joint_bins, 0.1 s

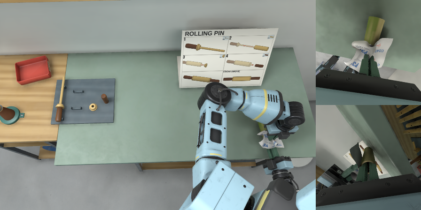R joints 21 8 -53 96 -23 -18 -30, 420 112 41, 71 68 -18, -41 20 -89, 7. L joints 87 34 -90 96 85 -78 -76, 441 129 69, -13 -14 -98, 69 -73 1, 3. Torso joints 490. Base. Camera -76 362 1097, 29 23 -93, 63 -78 0

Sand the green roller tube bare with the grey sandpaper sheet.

127 127 129 128 129 128 129 51 128 128 130 115 130 127 115 14 128 128 128 128
